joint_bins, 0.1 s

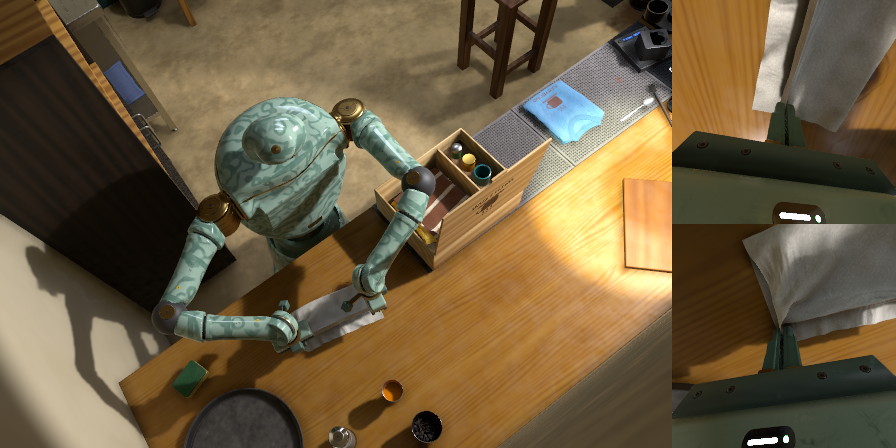R joints 113 60 -111 115 -114 86 -139, 473 -275 29, 1 8 -100, 22 97 8, 2. L joints 111 4 -108 82 -104 84 -52, 515 -37 28, 0 -5 -100, -97 23 -1, 2. Torso joints 217. Base. Camera 1007 -249 1650, -43 16 -89, 60 79 -15

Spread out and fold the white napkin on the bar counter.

127 127 127 128 126 128 129 13 127 128 128 128 128 127 129 0 128 128 128 128
